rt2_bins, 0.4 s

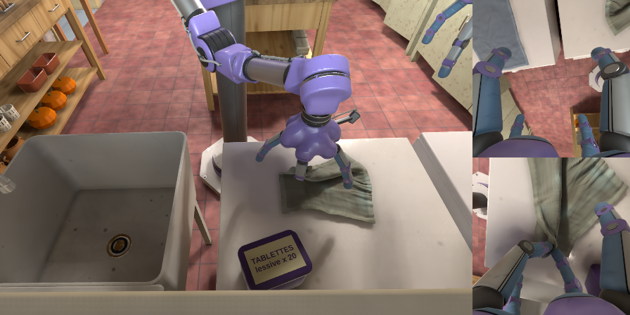R 728 -228 85, -1 0 -100, 56 -83 0, 1, tips 0 -10 178, 116 0 177, 2 11 178, -115 0 177. L 789 221 289, 10 10 -99, 2 -99 -10, 195, tips 0 110 179, 110 0 179, 0 -110 179, -110 0 179. Camera 994 -575 643, -55 32 -77, 54 84 -4

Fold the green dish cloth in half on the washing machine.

0 142 112 108 128 127 74 255 128 128 128 128 128 128 128 128 128 128 128 128 128 128 128 128 128 128 0 128 128 128 128 128 128 128 128 128 128 128 128
